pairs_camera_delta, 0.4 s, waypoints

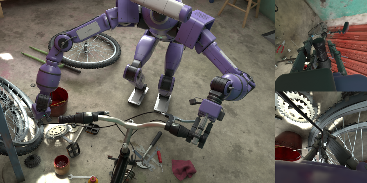R -608 184 1858, -35 56 75, -81 23 -54, 0. L 235 196 1219, -44 89 -12, -18 -22 -96, 48. Camera 1664, 10 -70 -71

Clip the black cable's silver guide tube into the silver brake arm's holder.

R: position x=+0 y=+0 z=+0 rotation rx=-0.1 ry=-0.1 rz=-0.1 | L: position x=-2 y=+3 z=-1 rotation rx=-0.1 ry=-0.1 rz=+0.0 grip=-40
